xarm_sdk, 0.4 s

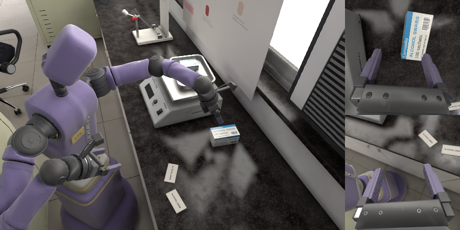R 305 -82 198, 19 78 -59, 96 -28 -7, 68. L 521 317 128, 33 27 -90, 62 -78 -1, 68. Camera 664 -377 819, -31 63 -71, 90 44 0
right.set_servo_cartesian([305.3, -82.0, 198.4, -173.7, -53.4, 68.7])
right.set_gripper_position(850)
left.set_servo_cartesian([521.2, 316.9, 128.3, -179.4, -25.3, 38.3])
left.set_gripper_position(850)

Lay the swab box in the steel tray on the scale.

right.set_servo_cartesian([305.4, -82.2, 198.4, -173.6, -53.5, 68.6])
left.set_servo_cartesian([548.0, 295.5, 96.8, -179.8, -24.8, 38.0])
